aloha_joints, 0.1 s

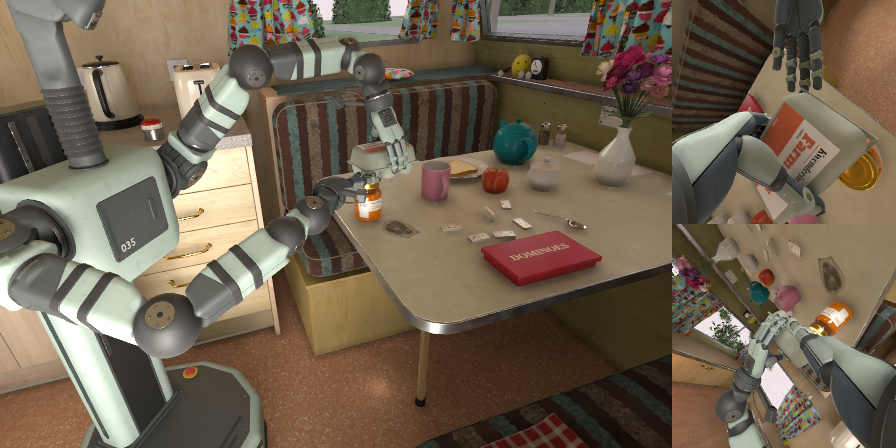R joints 72 1 114 78 13 -9 68, 517 257 243, 10 68 73, 9 72 -69, 24, tips 46 87 63, 22 118 84, 5 129 86, -15 122 82. L joints 140 6 -49 62 -70 -46 -22, 537 389 191, -12 39 -92, -69 63 36, 81, tips 13 19 99, 18 -91 102, 4 -87 106, -10 -90 102. Torso joints 556. Camera 753 -512 507, -32 82 -47, 94 34 -5
[2.448, 0.109, -0.848, 1.085, -1.215, -0.807, -0.377, 1.00, 0.013, 0.019, 0.099, 0.018, -0.091, 0.102, 0.004, -0.087, 0.106, -0.010, -0.090, 0.102, 1.254, 0.018, 1.991, 1.360, 0.221, -0.149, 1.195, 0.29, 0.046, 0.087, 0.063, 0.022, 0.118, 0.084, 0.005, 0.129, 0.086, -0.015, 0.122, 0.082, 0.556]

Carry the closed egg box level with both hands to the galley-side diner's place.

[2.495, 0.131, -0.897, 1.165, -1.198, -0.814, -0.497, 1.00, 0.010, 0.009, 0.102, 0.018, -0.080, 0.105, 0.003, -0.076, 0.106, -0.009, -0.081, 0.104, 1.249, -0.050, 1.974, 1.360, 0.201, -0.102, 1.184, 0.28, 0.046, 0.087, 0.063, 0.023, 0.121, 0.081, 0.005, 0.127, 0.086, -0.015, 0.121, 0.082, 0.557]
